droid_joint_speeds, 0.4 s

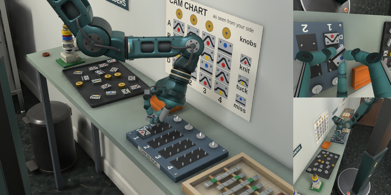R joints -5 23 67 -25 -111 -107, 404 29 86, -47 24 -85, -7 95 30, 19, tips 0 -22 152, 9 5 148, -19 11 152. Torso joints 824. Base. Camera 462 -976 729, -7 86 -50, 100 7 -1

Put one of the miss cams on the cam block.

[0.42, 0.06, -0.28, 0.09, -0.01, 0.66, 0.97, 0.000, 0.000, 0.000, 0.000, 0.000, 0.000, 0.000, 0.000, 0.000, 0.000, 0.000, 0.000, 0.000]
